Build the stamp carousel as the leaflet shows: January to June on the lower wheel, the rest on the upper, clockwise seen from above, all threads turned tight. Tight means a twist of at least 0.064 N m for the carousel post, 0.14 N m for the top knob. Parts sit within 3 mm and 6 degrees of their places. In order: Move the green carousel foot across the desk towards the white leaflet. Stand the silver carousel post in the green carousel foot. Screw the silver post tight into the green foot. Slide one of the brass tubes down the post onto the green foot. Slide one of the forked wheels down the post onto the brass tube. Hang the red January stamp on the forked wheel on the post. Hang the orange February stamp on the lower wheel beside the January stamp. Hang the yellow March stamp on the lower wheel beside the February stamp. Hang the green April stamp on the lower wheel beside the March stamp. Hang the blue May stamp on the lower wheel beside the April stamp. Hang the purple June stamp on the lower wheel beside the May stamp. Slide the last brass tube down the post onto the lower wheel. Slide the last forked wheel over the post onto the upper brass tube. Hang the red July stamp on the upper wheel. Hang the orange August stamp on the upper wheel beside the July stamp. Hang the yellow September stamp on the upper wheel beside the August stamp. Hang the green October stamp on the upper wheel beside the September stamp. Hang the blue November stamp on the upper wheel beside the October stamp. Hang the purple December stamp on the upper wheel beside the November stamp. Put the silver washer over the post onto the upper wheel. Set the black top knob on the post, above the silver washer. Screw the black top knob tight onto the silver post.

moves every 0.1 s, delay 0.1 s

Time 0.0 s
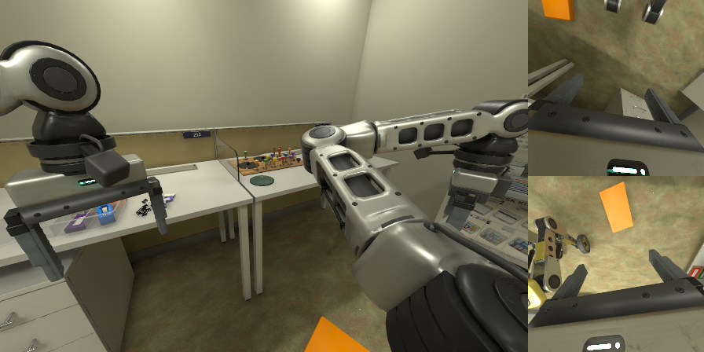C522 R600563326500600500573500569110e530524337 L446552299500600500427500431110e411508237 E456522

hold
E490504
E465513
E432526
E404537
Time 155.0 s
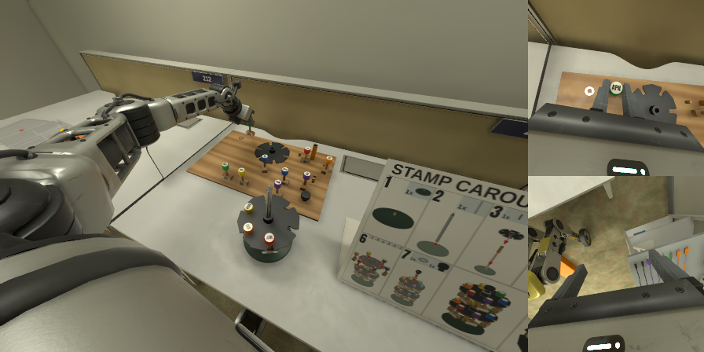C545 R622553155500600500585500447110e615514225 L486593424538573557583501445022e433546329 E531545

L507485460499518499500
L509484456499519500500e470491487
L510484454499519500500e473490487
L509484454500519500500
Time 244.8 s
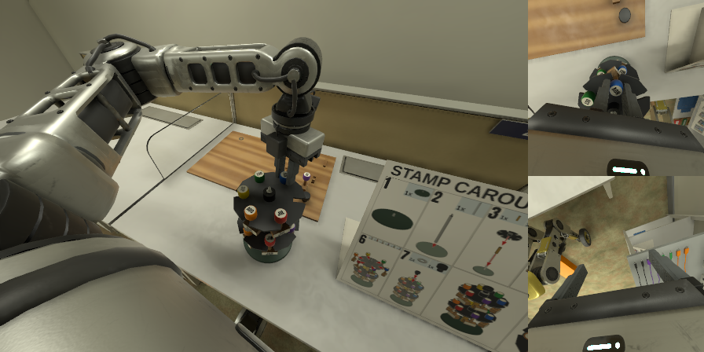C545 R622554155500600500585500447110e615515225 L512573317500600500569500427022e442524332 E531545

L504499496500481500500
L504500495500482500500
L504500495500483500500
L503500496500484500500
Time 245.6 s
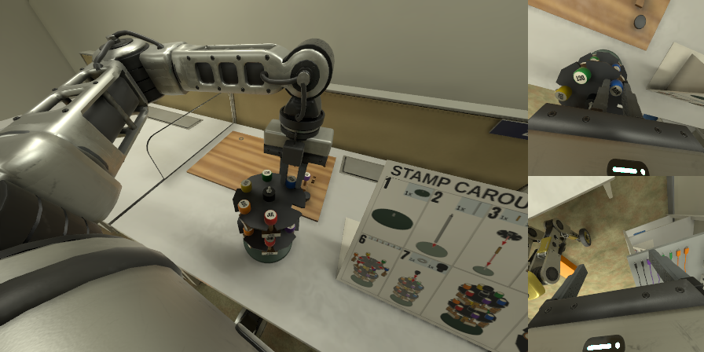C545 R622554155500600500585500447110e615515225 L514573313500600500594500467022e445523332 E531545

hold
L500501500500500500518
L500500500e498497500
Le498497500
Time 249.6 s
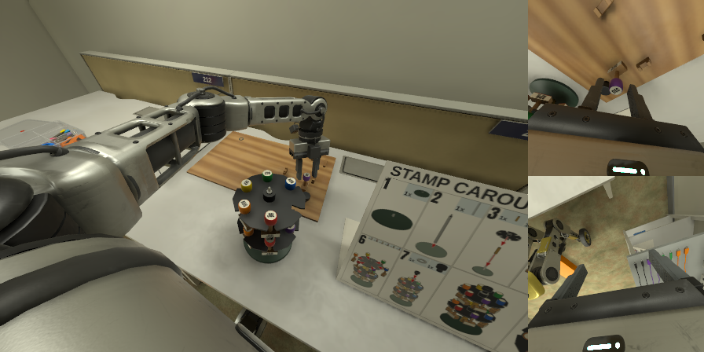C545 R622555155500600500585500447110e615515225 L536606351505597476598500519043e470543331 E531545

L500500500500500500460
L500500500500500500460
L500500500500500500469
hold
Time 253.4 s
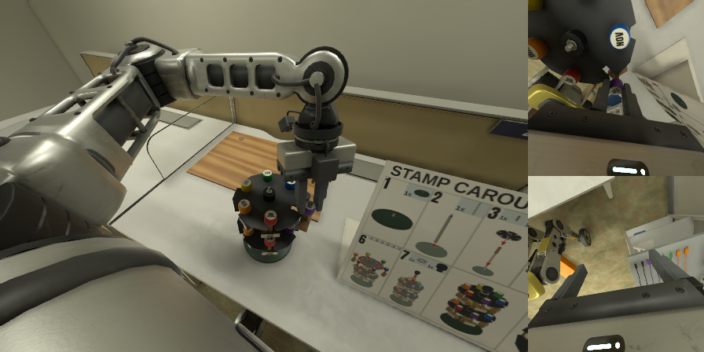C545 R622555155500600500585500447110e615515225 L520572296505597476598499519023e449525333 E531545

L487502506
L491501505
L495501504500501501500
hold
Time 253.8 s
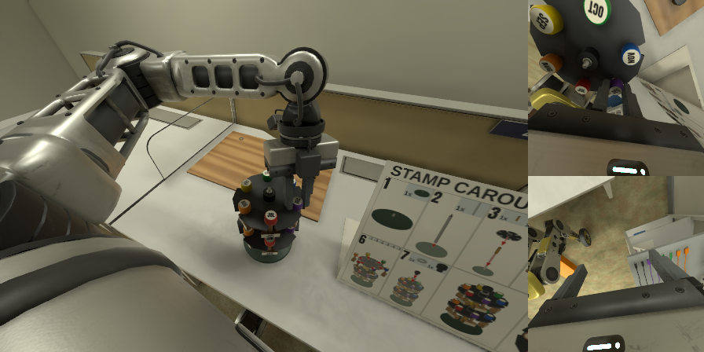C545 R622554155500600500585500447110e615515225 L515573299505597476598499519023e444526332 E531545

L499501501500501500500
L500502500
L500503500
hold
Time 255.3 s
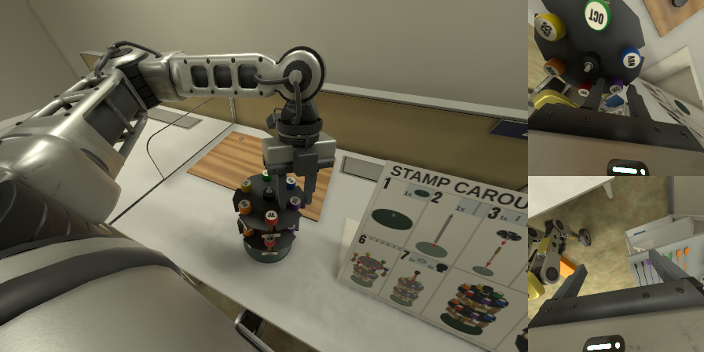C545 R622554155500600500585500447110e615515225 L515572300505597476598500518041e443526332 E531545

L497466510505502501500
L494473517508503501500
L491487525509504502500e494488497
L488503534511505502500
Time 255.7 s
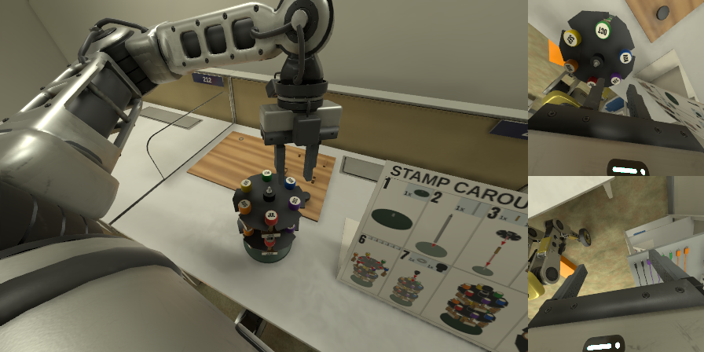C544 R622555155500600500585500447110e615515225 L513560306503599484599499515041e443520332 E531545

L486514541512505501497
L484519544512505501500
L483520544512505501500
L483520544513505501500
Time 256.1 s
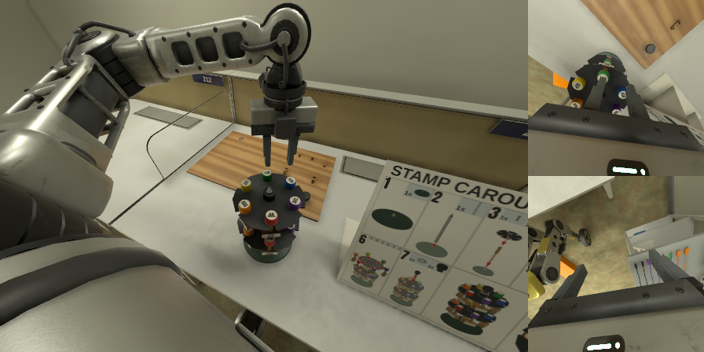C545 R622554155500600500585500447110e615515225 L507566323501600501600499507038e437521330 E531545

L483521544513505501500
L484521545513505500500
L484521545512505500500
L484520544512504500500
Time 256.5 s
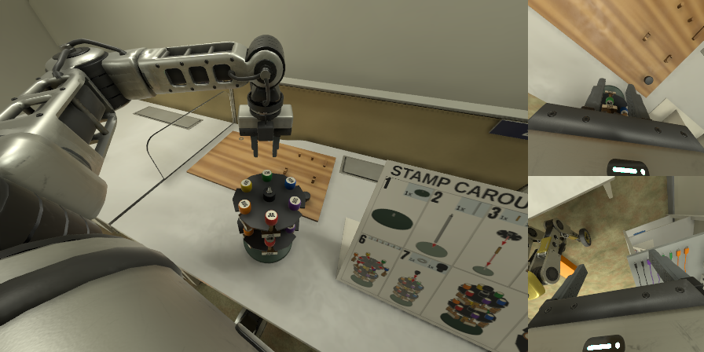C545 R622554155500600500585500447110e615515225 L500575343501598519600500499038e429526329 E531545

L484520544513504500500e484506494
L484520544513505499500
L483520544513505499500
L483520544512505498500
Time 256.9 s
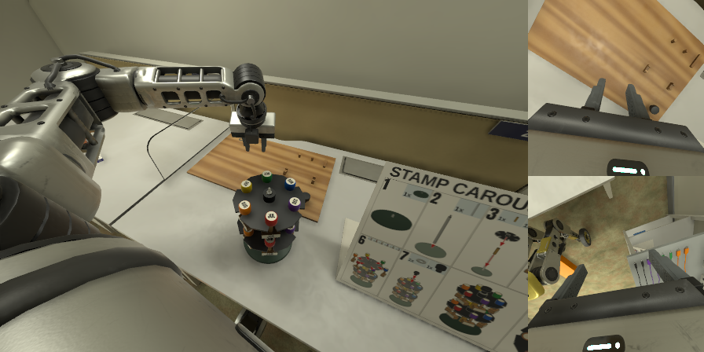C544 R622555155500600500585500447110e615515225 L493584362503593536600500492038e422530326 E531545

L484520544512505498500
L484521544513505498500
L484521544513505498500
L484520544512505498500
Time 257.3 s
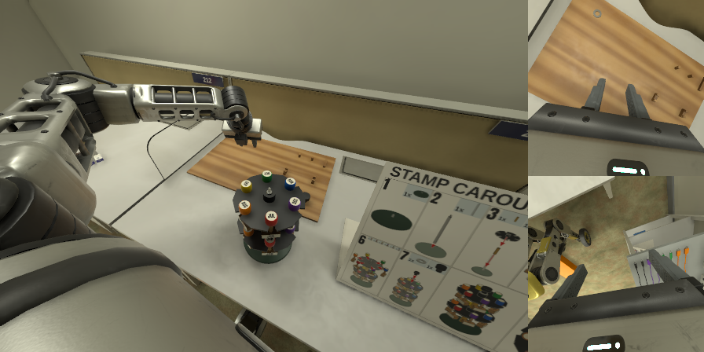C545 R622555155500600500585500447110e615515225 L486593381508585552599500485038e417534324 E531545

L484520544512505497500
L484520544513505497500
L484520544513505497500e504509502
L484520544512505496500
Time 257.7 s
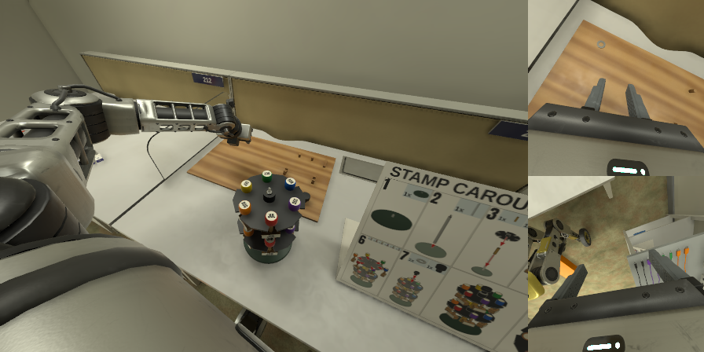C544 R622555155500600500585500447110e615515225 L478602400515574566597501478038e415539323 E531545

L485519544512505496500
L487518539512505496500
L490516534511504496500
L495514528509503496500
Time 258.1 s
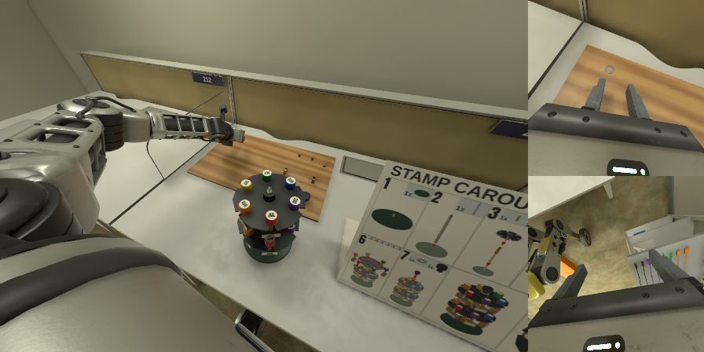C545 R622554155500600500585500447110e615515225 L472609418523561576596501470038e419544324 E531545

L501513523506503497500
L504510516503502498500
L504506509
L502502504
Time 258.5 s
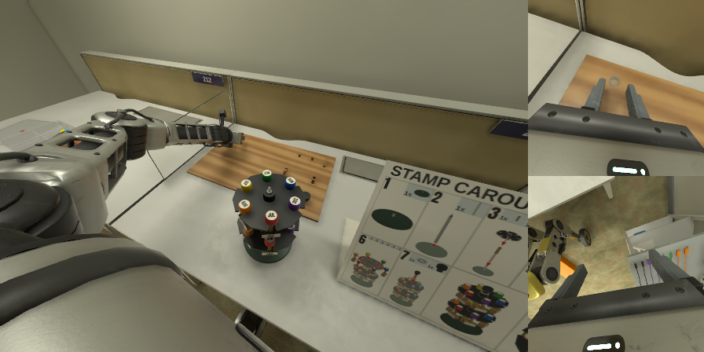C545 R622554155500600500585500447110e615515225 L472614427528554579594500467038e427550326 E531545

hold
hold
hold
hold
L501502503
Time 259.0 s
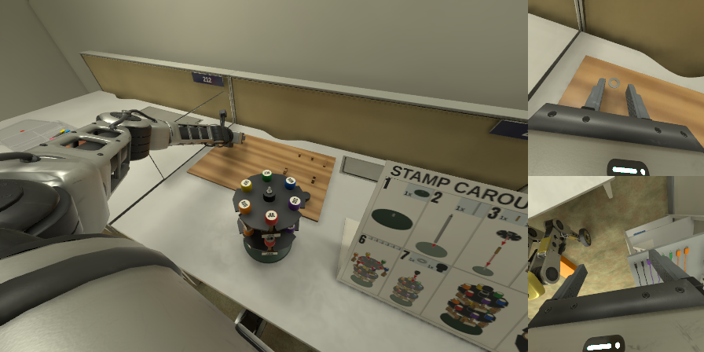C545 R622555155500600500585500447110e615515225 L472615427528554579594500467038e429551327 E531545

L502503506
L503505509
L503506512
L503504511501500500500
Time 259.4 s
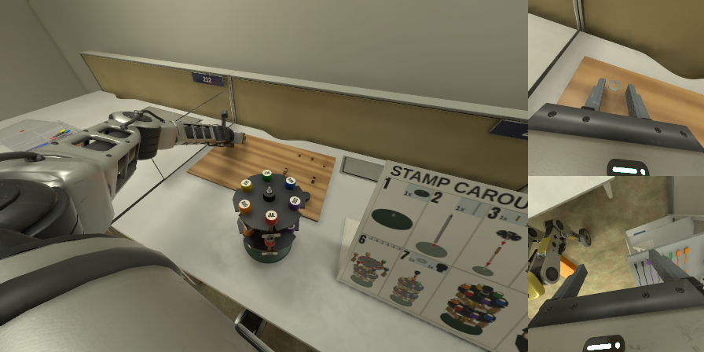C544 R622555155500600500585500447110e615515225 L473617430528554579594500467038e433551328 E531545

L502501508
hold
hold
hold
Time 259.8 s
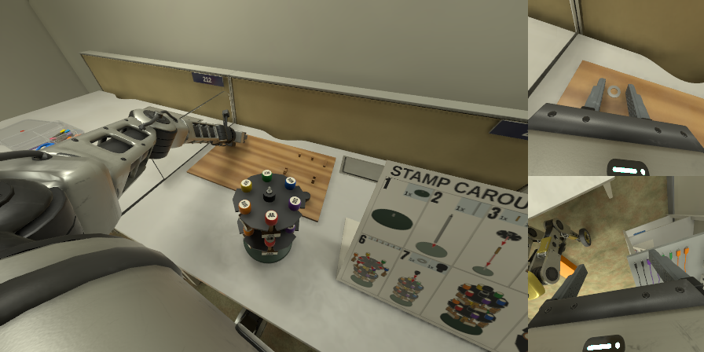C545 R622555155500600500585500447110e615515225 L474617433528554580594500467038e440551330 E531545

hold
L500501500
L500502500
L500504500
L500505500
L501505500
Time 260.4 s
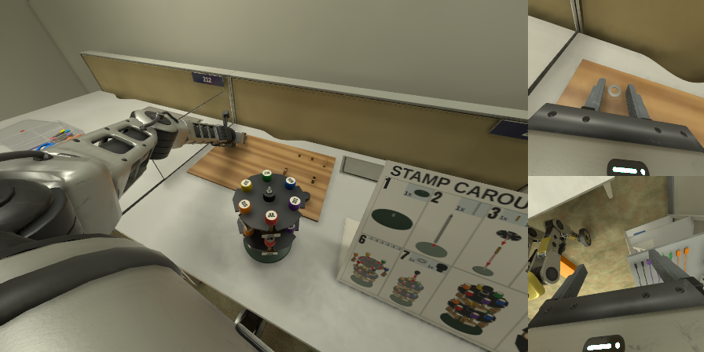C544 R622555155500600500585500447110e615515225 L473618433528554580594500467038e441552329 E531545

L500500500
hold
hold
hold
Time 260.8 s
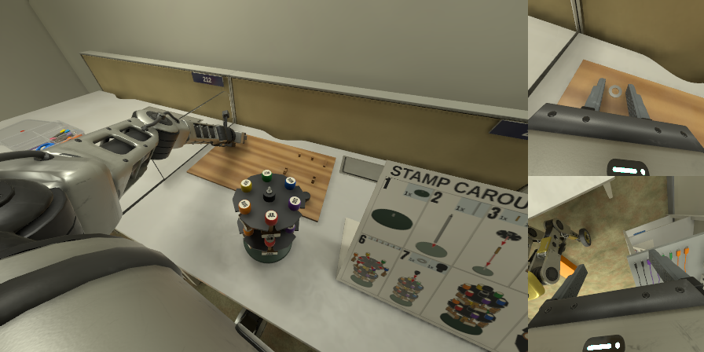C545 R622555155500600500585500447110e615515225 L473618433528554580594500467038e441552329 E531545

hold
hold
L501500499500500500496
hold
L500501500500500500496
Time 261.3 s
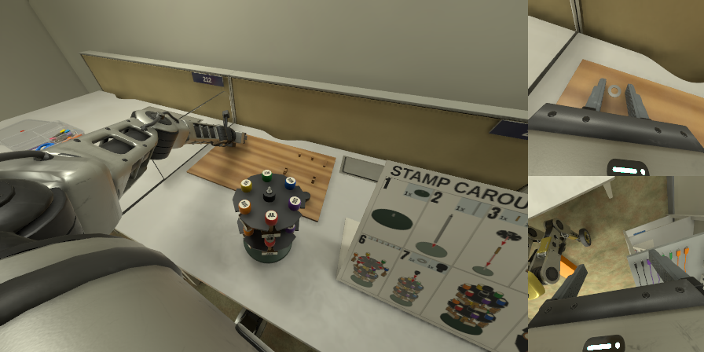C545 R622554155500600500585500447110e615515225 L474618433528554580594500467034e441552329 E531545

L500501500500499500496
L500501500500500500496
L499501500500500500496
L500501500499500500496
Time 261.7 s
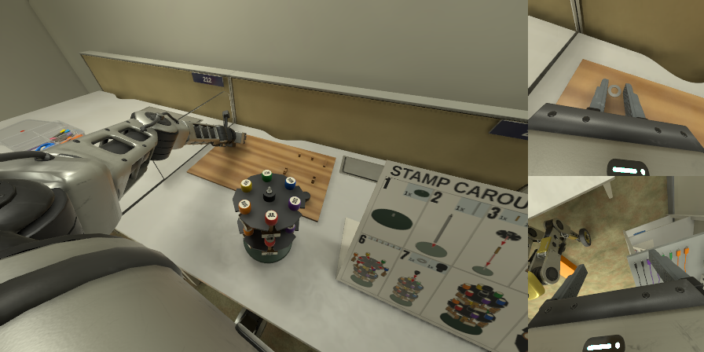C544 R622555155500600500585500447110e615515225 L473618433528553580595500467026e440552329 E531545

L500501500499500500496
L501501500500500500496
L500501500500500500496
hold
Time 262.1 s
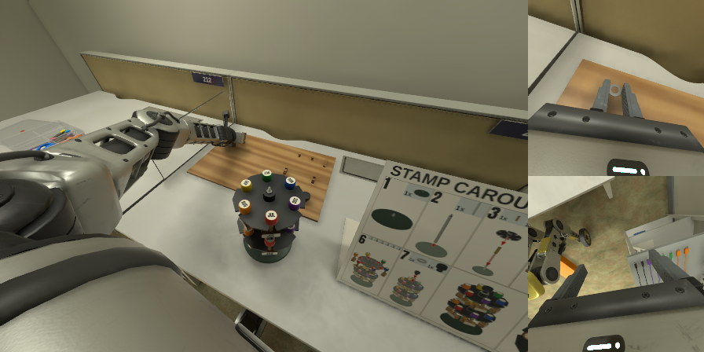C544 R622555155500600500585500447110e615515225 L474618433527554580595500467022e441552330 E531545

hold
hold
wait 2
Le496506497
hold
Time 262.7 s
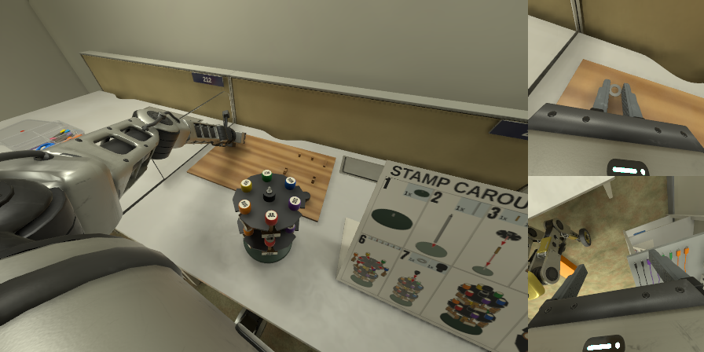C544 R622555155500600500585500447110e615515225 L474618433527554580595500468022e441553329 E531545

L500501499
Le495507497
hold
Le496510496
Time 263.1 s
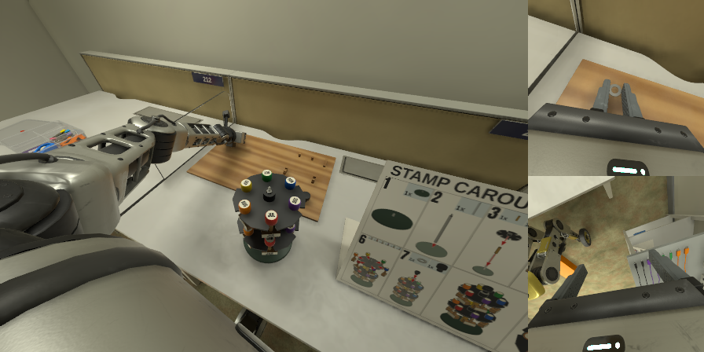C544 R622554155500600500585500447110e615515225 L474618433527554580595500467022e439555328 E531545

hold
Le497511495
hold
L500500500e499511495
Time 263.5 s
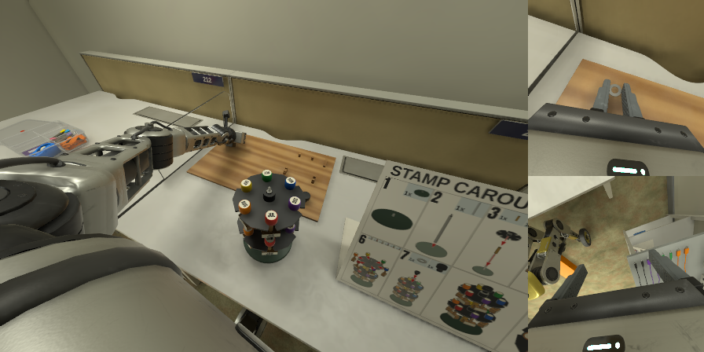C544 R622555155500600500585500447110e615515225 L474618433528554580595500467022e438558327 E531545

Le500512495
Le500511495
Le501510496
Le502510496
